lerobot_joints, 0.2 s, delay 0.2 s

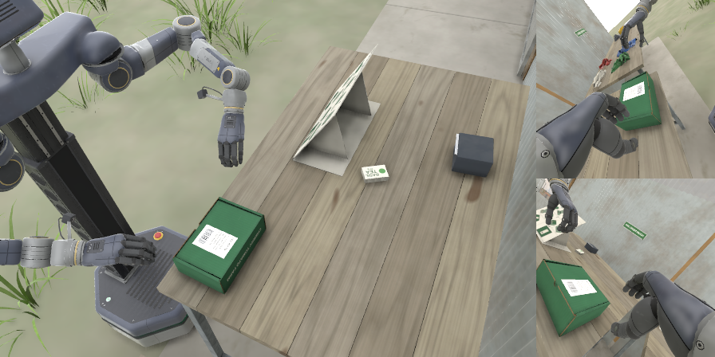R joints 84 95 -124 125 -67 -16 144, 436 -181 1022, 48 31 -82, 68 46 57, 62, tips 15 8 125, 21 85 125, 4 85 125, -13 86 122, -27 88 109. L joints 71 86 -94 95 -55 57 119, 459 216 1013, 6 -17 -98, -32 93 -18, 42, tips 15 -18 125, 21 -76 125, 4 -76 125, -13 -76 121, -27 -78 109. Torso joints 616. Base. Camera 1035 -457 1922, -36 54 -76, 88 46 -9
{"right_j1.pos": 84.1, "right_j2.pos": 95.1, "right_j3.pos": -124.2, "right_j4.pos": 125.4, "right_j5.pos": -67.1, "right_j6.pos": -15.9, "right_j7.pos": 144.1, "right_grip.pos": 64, "right_thumb_x.pos": 15.0, "right_thumb_y.pos": 8.2, "right_thumb_z.pos": 124.6, "right_index_x.pos": 21.4, "right_index_y.pos": 84.9, "right_index_z.pos": 125.1, "right_middle_x.pos": 3.7, "right_middle_y.pos": 84.9, "right_middle_z.pos": 125.4, "right_ring_x.pos": -12.5, "right_ring_y.pos": 86.2, "right_ring_z.pos": 121.9, "right_little_x.pos": -27.4, "right_little_y.pos": 88.2, "right_little_z.pos": 108.8, "left_j1.pos": 71.1, "left_j2.pos": 85.7, "left_j3.pos": -94.3, "left_j4.pos": 94.7, "left_j5.pos": -54.7, "left_j6.pos": 57.0, "left_j7.pos": 119.0, "left_grip.pos": 44, "left_thumb_x.pos": 15.4, "left_thumb_y.pos": -18.4, "left_thumb_z.pos": 124.5, "left_index_x.pos": 21.4, "left_index_y.pos": -75.5, "left_index_z.pos": 125.0, "left_middle_x.pos": 4.1, "left_middle_y.pos": -75.7, "left_middle_z.pos": 125.2, "left_ring_x.pos": -12.6, "left_ring_y.pos": -76.1, "left_ring_z.pos": 121.4, "left_little_x.pos": -27.2, "left_little_y.pos": -78.4, "left_little_z.pos": 109.1, "t1.pos": 616.2, "forward.pos": 0.0, "left.pos": 0.0, "turn_left.pos": 0.0}

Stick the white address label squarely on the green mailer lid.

{"right_j1.pos": 84.1, "right_j2.pos": 95.2, "right_j3.pos": -124.3, "right_j4.pos": 125.4, "right_j5.pos": -67.0, "right_j6.pos": -16.0, "right_j7.pos": 144.0, "right_grip.pos": 65, "right_thumb_x.pos": 15.1, "right_thumb_y.pos": 7.7, "right_thumb_z.pos": 124.5, "right_index_x.pos": 21.4, "right_index_y.pos": 84.5, "right_index_z.pos": 125.1, "right_middle_x.pos": 3.7, "right_middle_y.pos": 85.1, "right_middle_z.pos": 125.4, "right_ring_x.pos": -12.5, "right_ring_y.pos": 86.4, "right_ring_z.pos": 121.9, "right_little_x.pos": -27.1, "right_little_y.pos": 87.4, "right_little_z.pos": 109.1, "left_j1.pos": 70.8, "left_j2.pos": 85.9, "left_j3.pos": -94.4, "left_j4.pos": 94.5, "left_j5.pos": -54.8, "left_j6.pos": 57.0, "left_j7.pos": 119.2, "left_grip.pos": 44, "left_thumb_x.pos": 15.6, "left_thumb_y.pos": -18.7, "left_thumb_z.pos": 124.5, "left_index_x.pos": 21.4, "left_index_y.pos": -75.6, "left_index_z.pos": 125.0, "left_middle_x.pos": 4.1, "left_middle_y.pos": -76.2, "left_middle_z.pos": 125.6, "left_ring_x.pos": -12.6, "left_ring_y.pos": -76.0, "left_ring_z.pos": 121.3, "left_little_x.pos": -27.3, "left_little_y.pos": -78.7, "left_little_z.pos": 108.8, "t1.pos": 616.4, "forward.pos": 0.0, "left.pos": 0.0, "turn_left.pos": 0.0}
